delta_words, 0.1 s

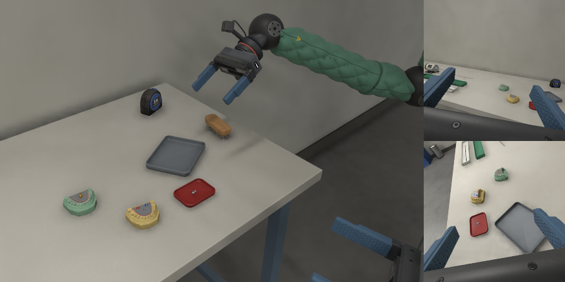R 8 449 875, -63 50 -59, -61 13 78, 110. L 151 390 338, -87 -15 48, 46 14 88, 110. Camera 629, 1 56 83, 100 -2 0

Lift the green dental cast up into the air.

R left 43 down 9 near 29 tipaway 1 cw 1 tipleft 1 L left 6 up 3 away 5 tipaway 5 ccw 2 tipleft 4
